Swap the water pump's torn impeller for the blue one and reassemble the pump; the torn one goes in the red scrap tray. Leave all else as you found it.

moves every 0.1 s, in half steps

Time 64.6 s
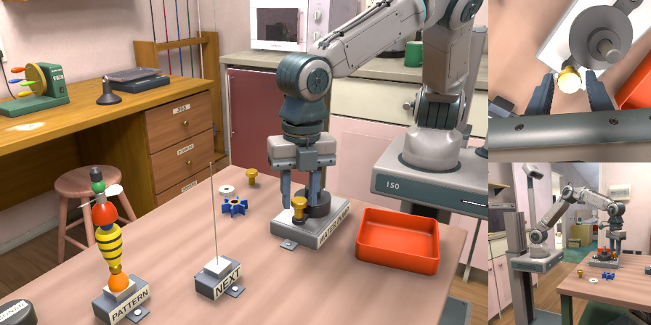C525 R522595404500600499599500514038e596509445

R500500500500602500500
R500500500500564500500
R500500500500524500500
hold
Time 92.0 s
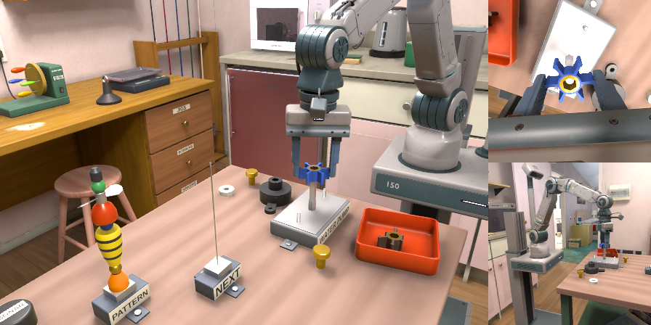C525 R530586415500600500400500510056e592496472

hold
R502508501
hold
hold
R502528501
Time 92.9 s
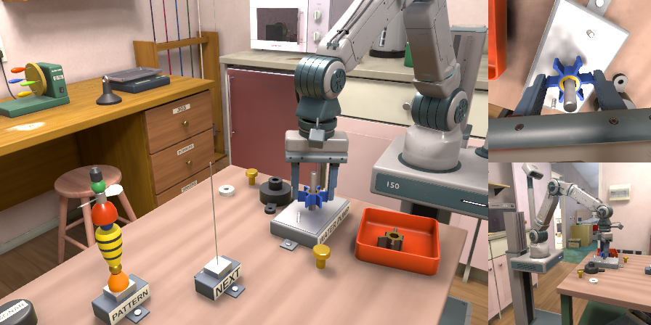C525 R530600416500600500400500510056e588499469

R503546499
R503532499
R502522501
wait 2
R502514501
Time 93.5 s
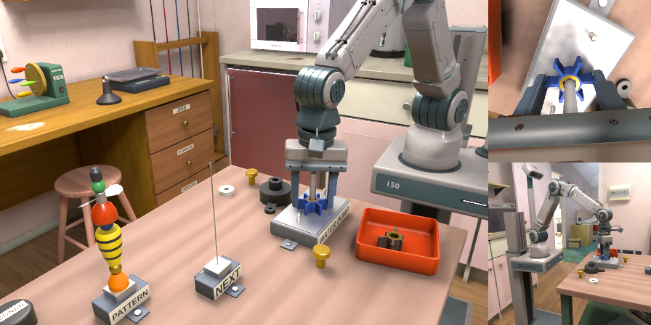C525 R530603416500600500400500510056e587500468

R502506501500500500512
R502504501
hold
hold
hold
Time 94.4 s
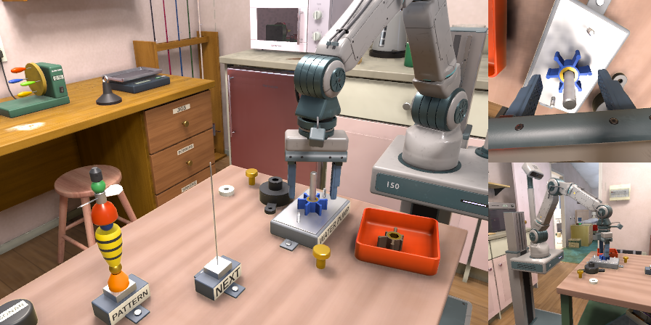C525 R530598416500600500400500508068e588498470

R469448548500492500479
R452466572502492501500
R443482586502492501500
R444506584501492498500
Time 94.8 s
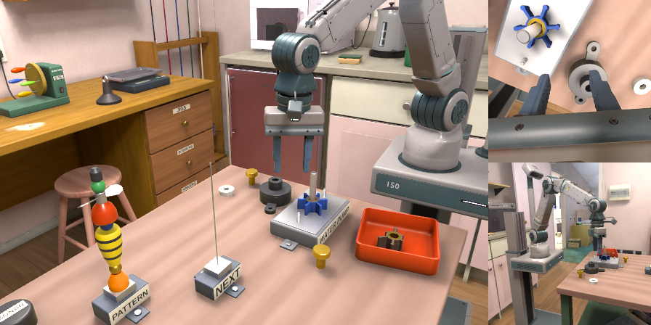C525 R521590430500600500400500502047e588496477

R453524571500492500500
R470532545500494500500
R487530521500494500500
R496524507
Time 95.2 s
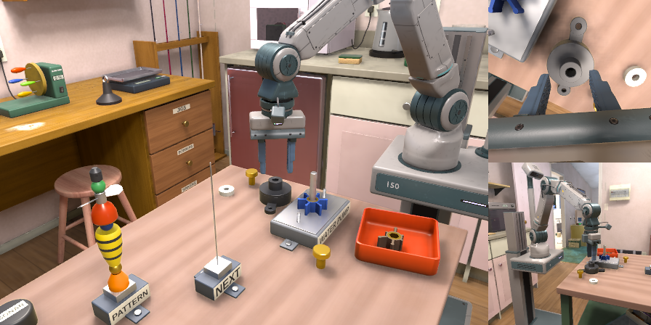C525 R514597441500600499400500497047e584497480

R499516502
R500506500
hold
hold
R500514500
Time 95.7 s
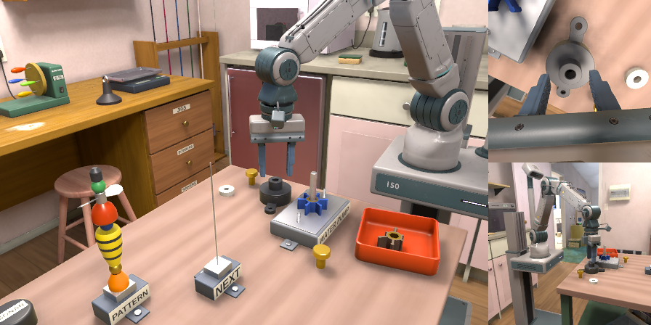C525 R514598441500600500400500497047e583498479

R498526499
R498528499502500501500
R500520500
R502514501
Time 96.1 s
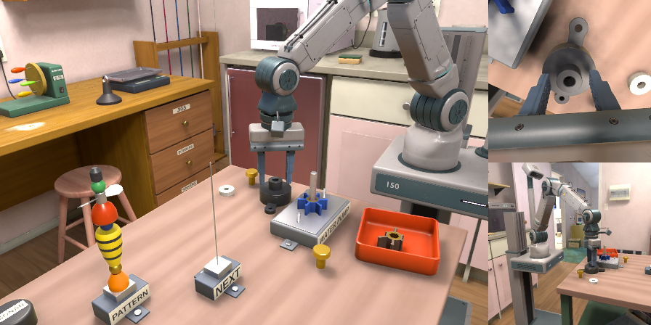C525 R514603441500600500400500497047e581499478

R500510500
hold
hold
R500500500500500500460
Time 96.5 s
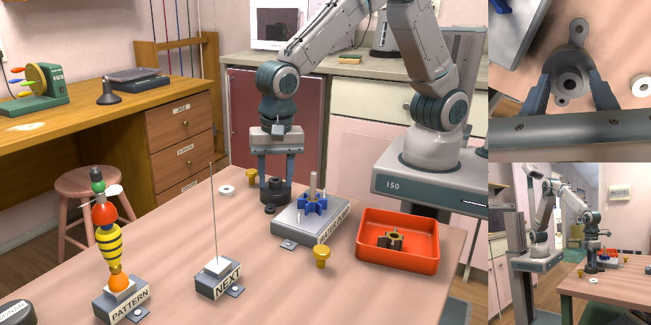C525 R514604441500600500400500497047e581500478

R500500500500500500460
R500500500500500500470
hold
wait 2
R501474498500502500500
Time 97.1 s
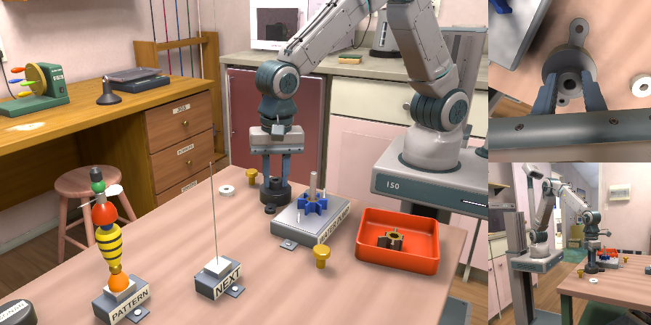C525 R514604441500600500400500497028e581500478

R503446497500506500500
R510420489500510500500
R519406477500514500500
R526404460500514500500
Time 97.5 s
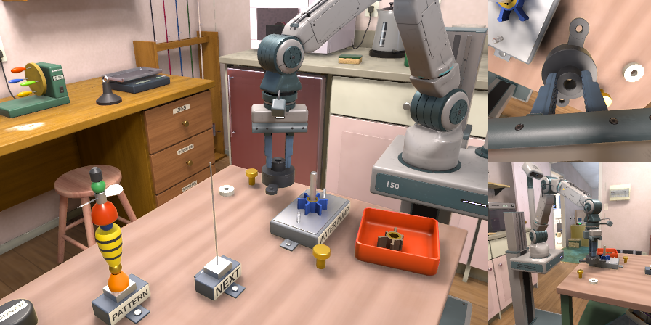C525 R516589438500600500400500504028e587496479

R537410447500514500500
R543420435500516500500
R547432429498516499500
R545456431498514499500
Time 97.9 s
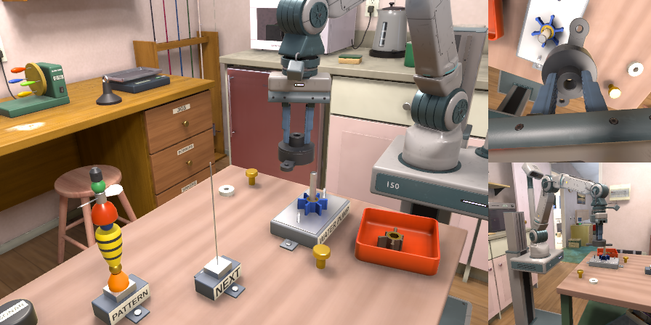C525 R523573427499600500401499513028e593493477

R540482440500514500500
R525520458500514500500
R512548479498514499500
R504552495498514499500
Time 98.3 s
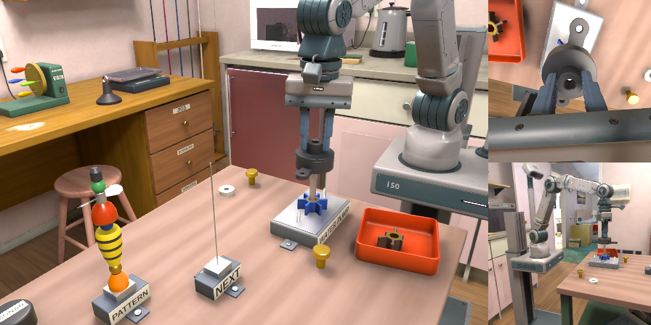C525 R530574415500600500403500525028e594494473

R500538500500512500500
R500524500500508500500
R500516500
hold
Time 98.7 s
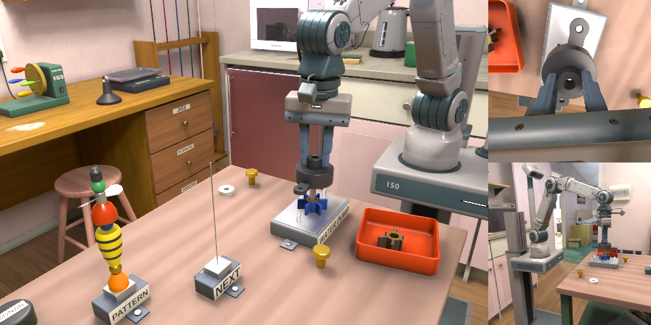C525 R530581415500600500405500531028e593495472

hold
hold
R500502500500498500500
R500508500
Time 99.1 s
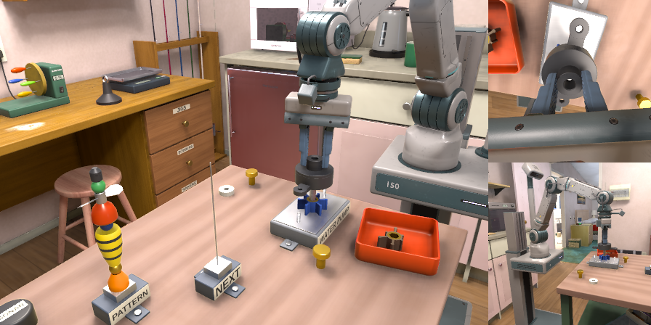C525 R530581415500600500405500530028e593495472

R500520500
R500528500
R500524500
R500516500
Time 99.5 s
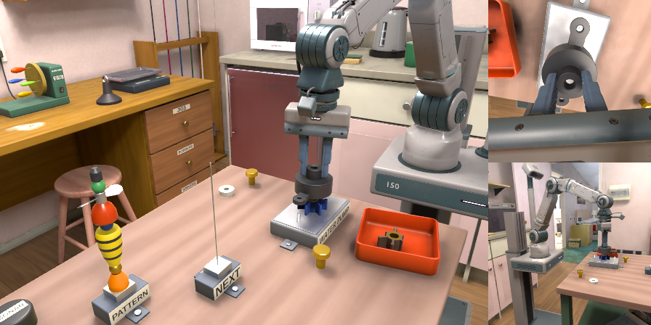C525 R530586415500600500405500530028e592496471

R500508500
hold
hold
hold
R500524500
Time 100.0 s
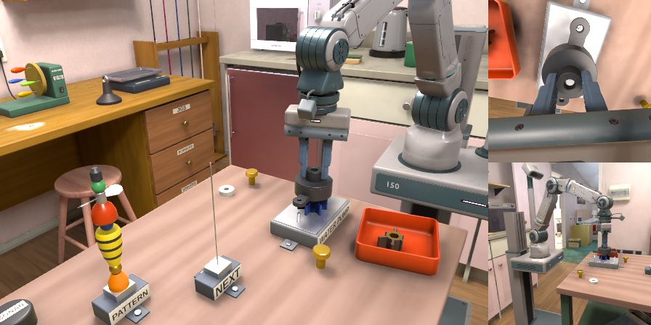C525 R530587415500600500405500530028e592496471

R500548500
R500554500
R500542500
R500534500
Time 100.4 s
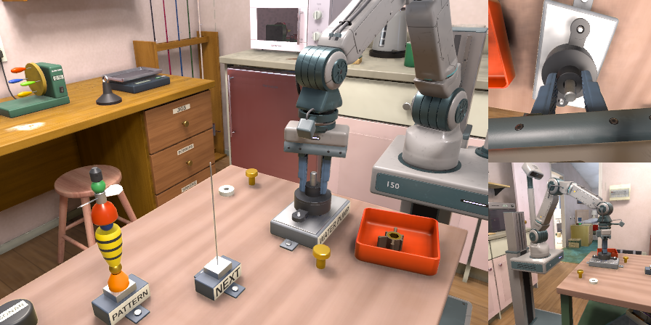C525 R530595415500600500405500530028e590498469

R501524498
hold
hold
R502512501
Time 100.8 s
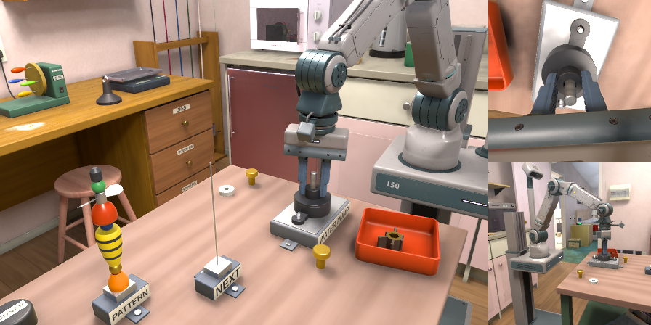C525 R530596415499600500405499530028e589498469

R502506501501500498513
R502504501
hold
hold
hold
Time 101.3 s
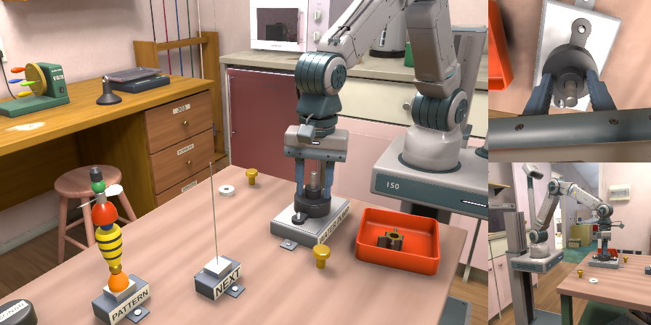C525 R530597415500600500405500530041e589498469

hold
R498486499500490500500
R501474498500480500500
R499466496500470500500
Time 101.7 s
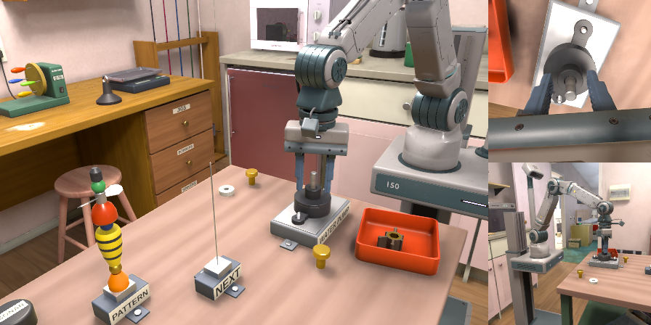C525 R530594415500600500403500523041e590498470

R501466492500466500500
R500472481500464500500
R500478468500462500504
R498488457502462501500
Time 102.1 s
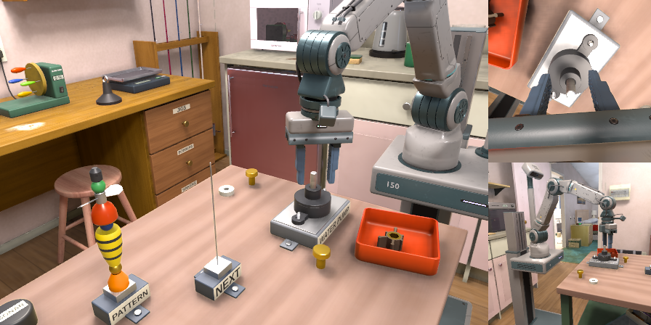C525 R530587410500600500400500493045e589498470

R498498449500464500500
R500506443500464500500
R499510441500462500500
R497514440500462500500
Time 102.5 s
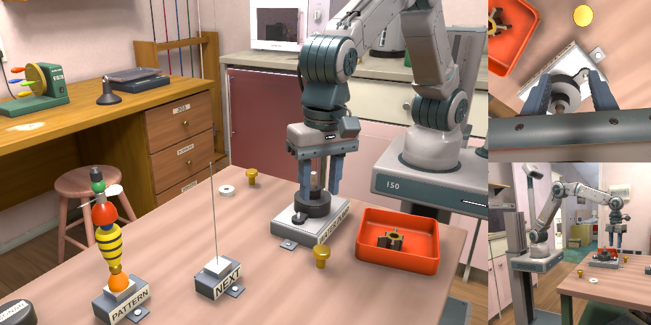C525 R530588400500600500405501469045e585503464

R499518441499464502500
R500522445499464502500
R501526448500462500500
R497530459500464500500
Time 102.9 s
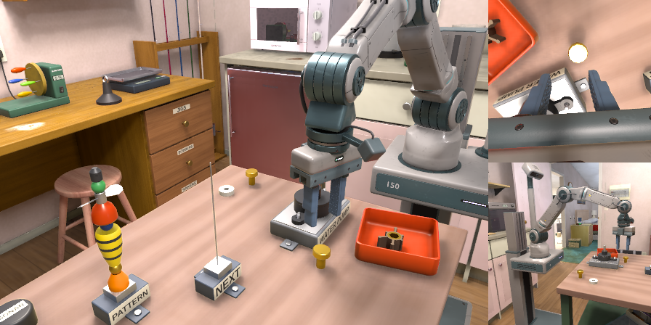C525 R530593388500600501417500444045e580510456

R498530470500464500500
R500524481500464500500
R499520489500464500500
R498516493499468502500
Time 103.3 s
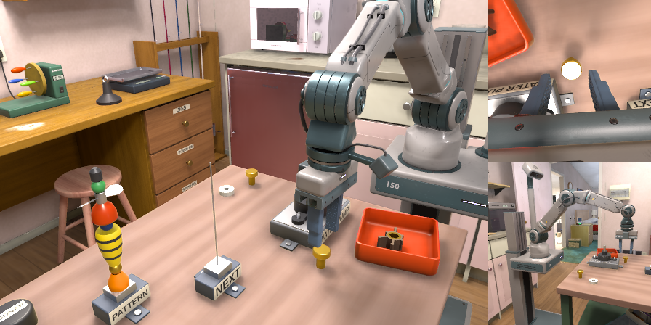C525 R529598383500600501435501424045e577515453

R499514497499474502500
R501510498500484500500
R500508500
R500506500
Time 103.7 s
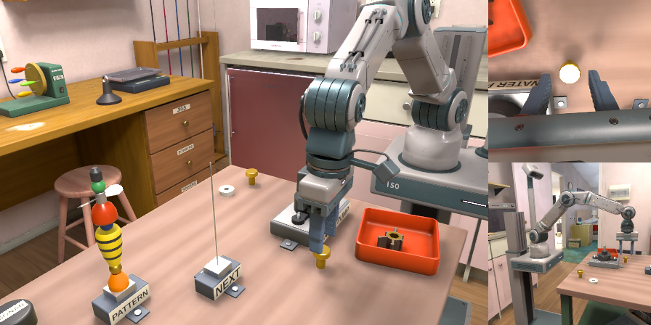C525 R529601382500600500445500416045e575516453

hold
hold
hold
R500514500498500499500
R499528502
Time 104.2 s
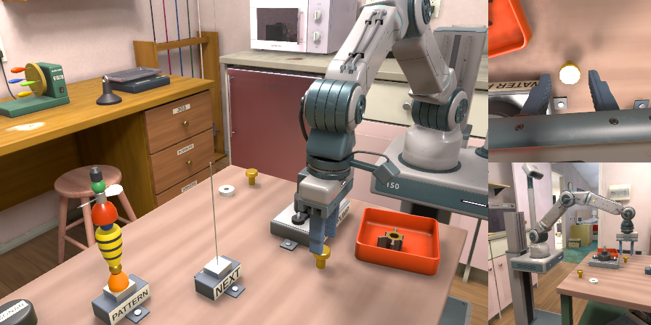C525 R529602382500600500445500416045e575516453

R497528501
R497518501
hold
hold
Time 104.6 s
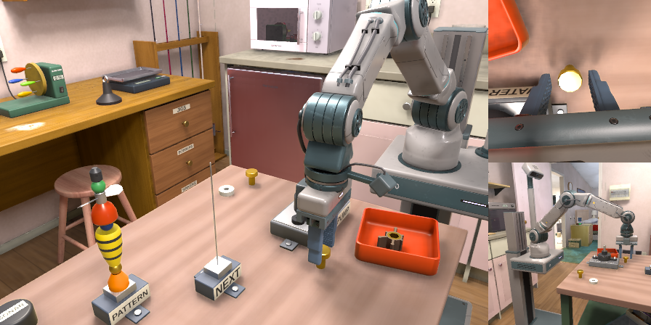C525 R529607382500600500445500416045e574517453

R500500500
R500500500500500500460
R500500500500500500460
R500500500500500500471
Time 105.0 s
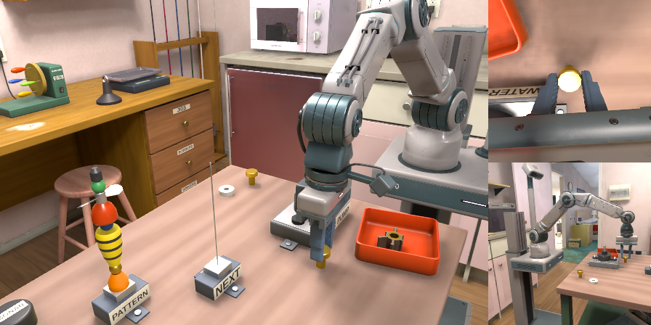C525 R529607382500600500445500416028e574517453

hold
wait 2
R501482503500494500500
R499466508500486500500
R494452519500476500500
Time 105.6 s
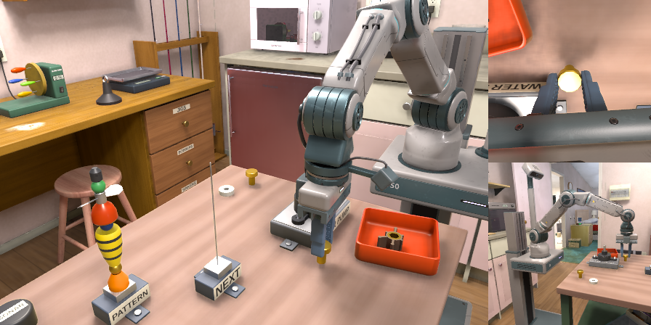C525 R529604383500600500448500415028e575516454

R490446528500466500500
R487446538500462500500
R486450548500462500500
R484456554502462501500
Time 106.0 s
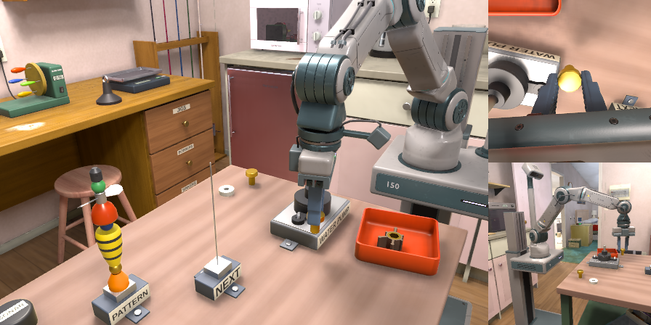C525 R527594389500600499470499405028e575511462

R483464556502462501500
R484478552500462500500
R485492544500462500500
R488508530502462501500
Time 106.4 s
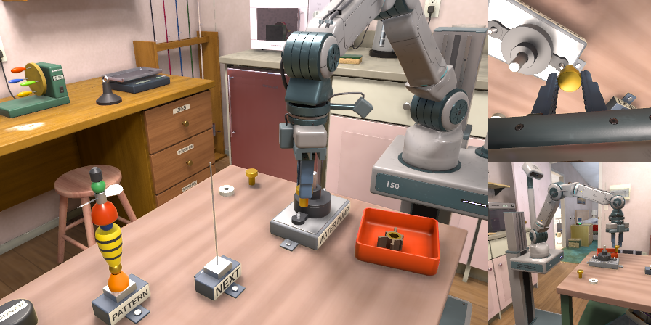C525 R523587402500600499501499400028e575506470

R494520517502462501500
R497520508500466500500
R499516504500470500500
R499512502500482500500
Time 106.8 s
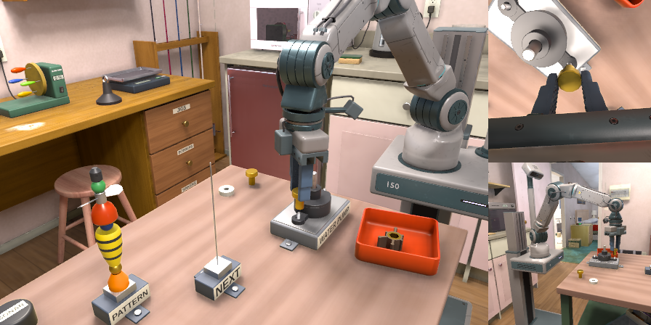C525 R522591404500600500524500403028e573507472

R501510498
hold
R500502500
hold
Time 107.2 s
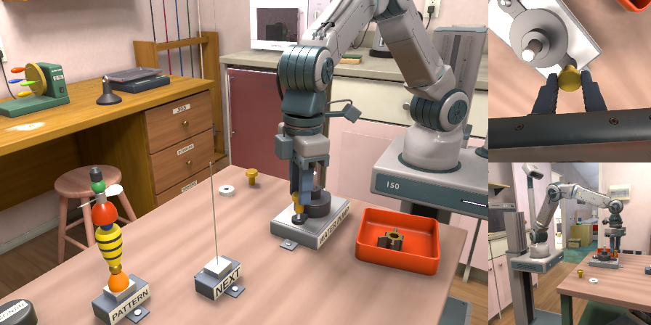C525 R522592404500600500529500404028e573507472

hold
R500502500
R500506500
R500510500
R500514500
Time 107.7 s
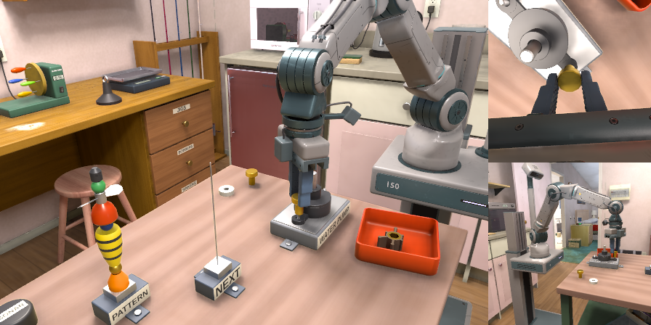C525 R522594404500600499529499404028e572507472

R500514500
R500510500
hold
hold
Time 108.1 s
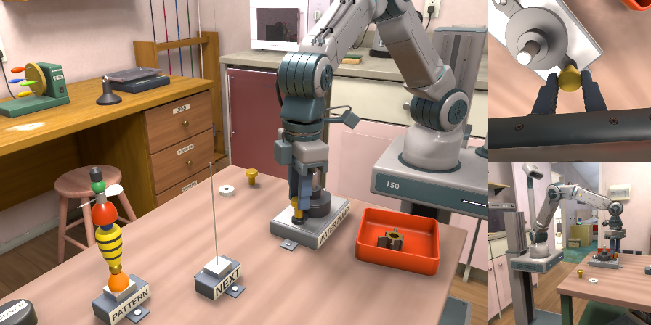C525 R522595404500600499529499404028e572508472

R502508501500544500500
R502508501500590500500
R502508501501608498500
R502508501499610497500
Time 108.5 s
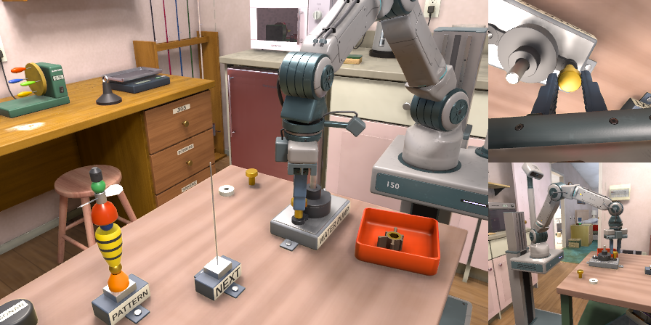C525 R522595404500600500479500402028e575507469

R502508501498610499500
R502508501498610499500
R502508501496612499500
R502508501496612499500
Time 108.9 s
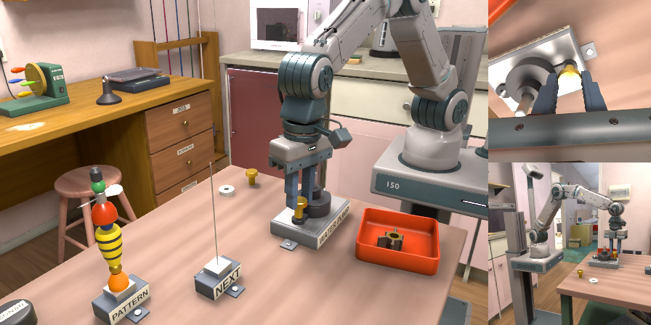C525 R522595404500600501421500439028e579506465

R502508501498610499500
R502508501500610500500
R502508501498610499500
R502508501498612499500
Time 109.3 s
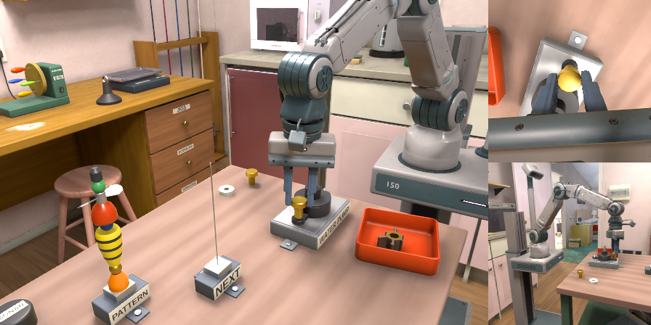C525 R522595404500600500403500524028e583505461

R502508501499612497500
R502508501499610497500
R502508501499610497500
R502508501499612497500
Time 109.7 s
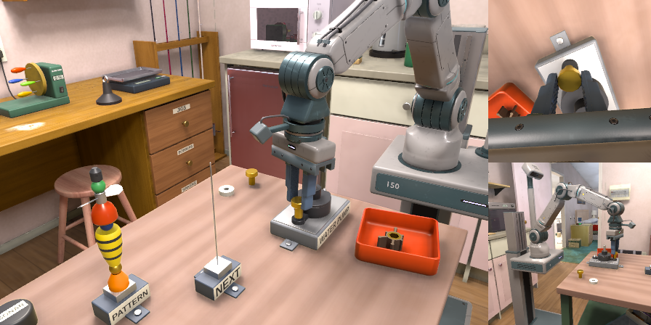C525 R522595404499600500442499581028e587506457

R502508501497612497500
R502508501497610497500
R502508501497610497500
R502508501497612497500
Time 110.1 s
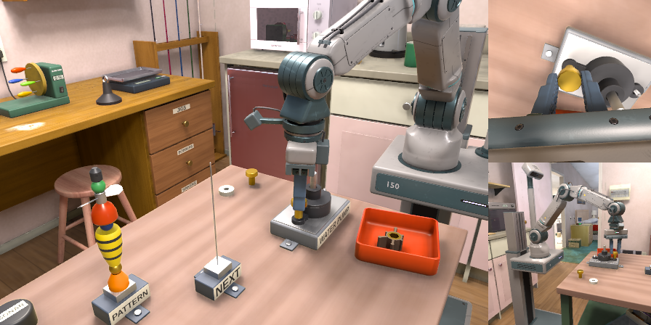C525 R522595404499600501528499596028e590507453

R502510501496612499500
R502510501496610499500
R502510501498610499500
R504510501498612499500
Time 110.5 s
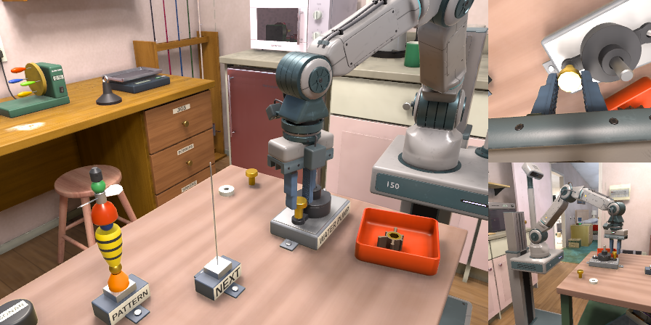C525 R522595404500600500589500546028e593508448

R504510501498612499500
R504510501500610500500
R504510501500610500500
R504510501501604498510
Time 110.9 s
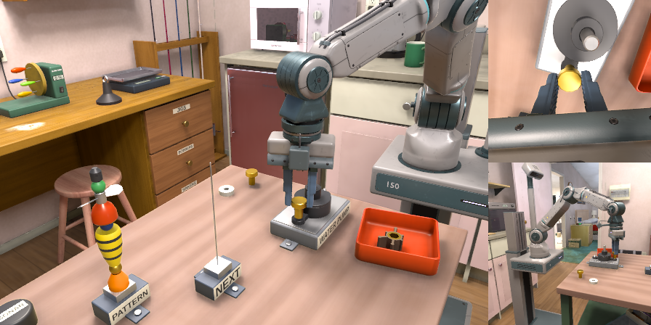C525 R522595404500600499595500468028e597510444

R504510501501566498500
R502508501500526500500
hold
R499498502500492500500
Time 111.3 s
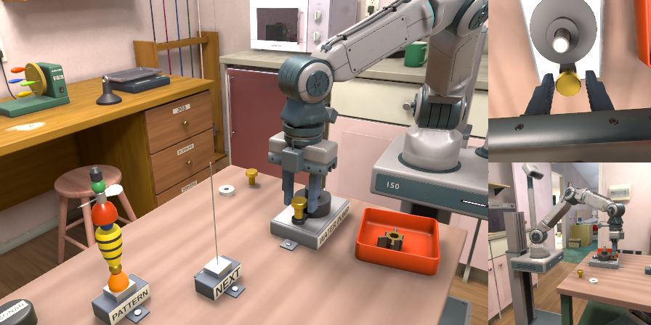C525 R522596404500600500581500441038e598511442

R500498500500454500500
R498498499502412501500
R498498499501390503500
R500500500499386502500
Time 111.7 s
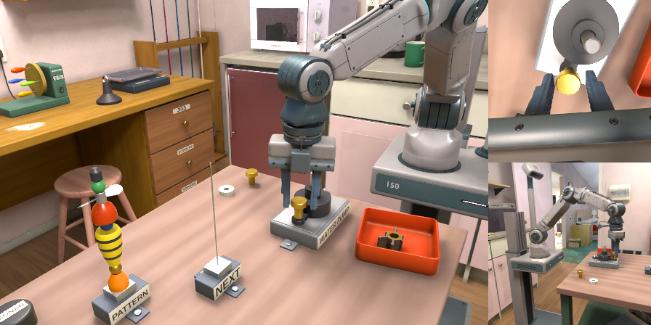C525 R522596404500600500600500491038e596510445

R502500501500388500500
R500498500500388500500
R498498499500386500500
R500498500502386501500
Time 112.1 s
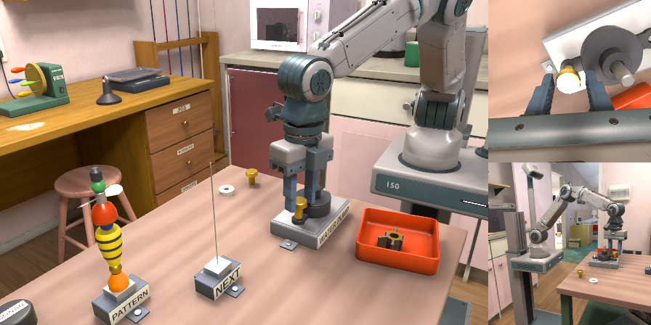C525 R522596404500600500573500568038e592507450

R500498500501388503500
R500500500500388500500
R499500502500386500500
R498500499502386501500
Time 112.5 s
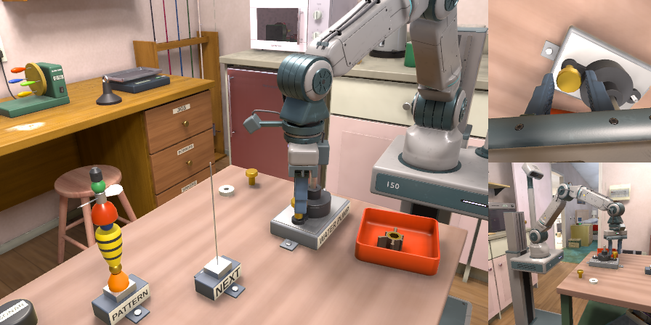C525 R522596404500600500499500600038e588506455

R500498500502388501500
R500498500502388501500
R499500502500386500500
R500500500500386500500
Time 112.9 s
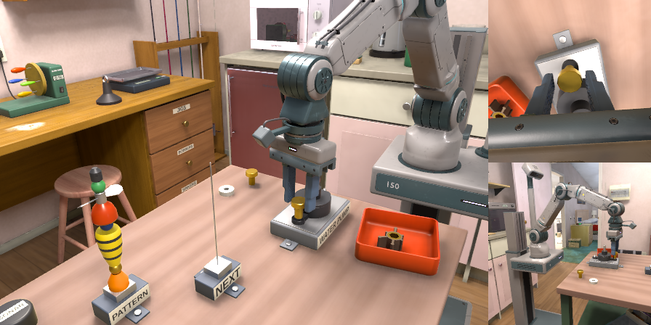C525 R522596404500600500425500566038e584506459

R500498500499388502500
R500498500501388503500
R500500500502386501500
R500500500502386501500
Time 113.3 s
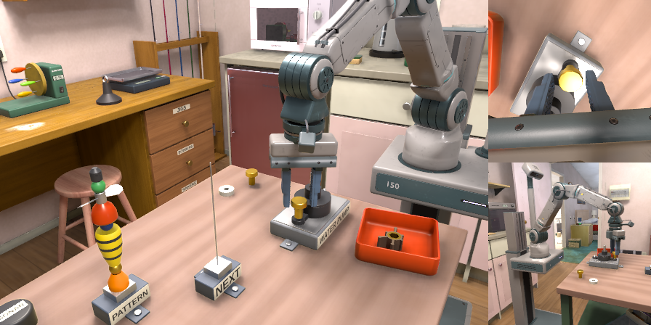C525 R522596404500600500400500500038e581506463

R498500499502386501500
R500498500502388501500
R500500500502388501500
R500500500502386501500
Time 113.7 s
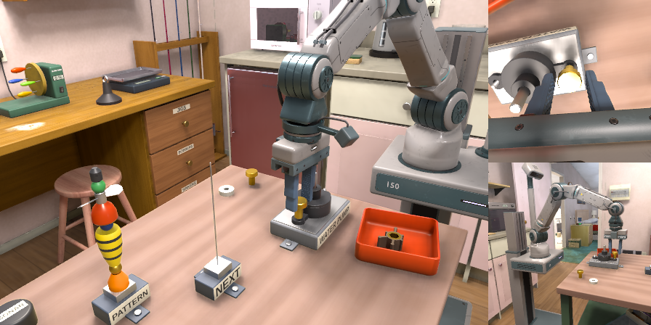C525 R522595404500600500433500426038e577506467

R500500500500386500500
R500500500500388500500
R499500502502388501500
R500500500502394501500
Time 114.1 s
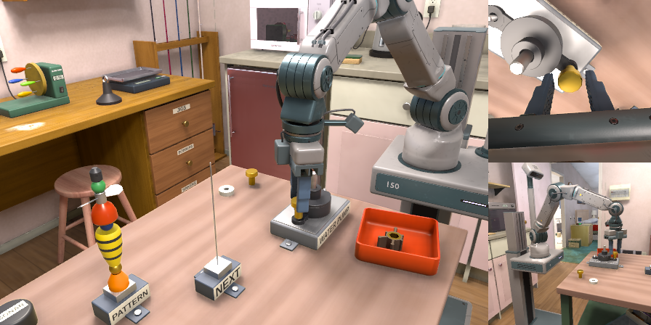C525 R522595404500600500521500402038e572508471

R500500500500432500500
hold
hold
R500500500500500500462
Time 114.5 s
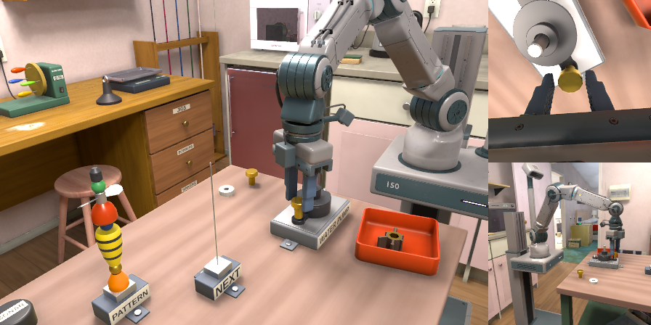C525 R522595404500600500549500413038e571508473

R500500500
hold
hold
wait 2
R500500500500548500500
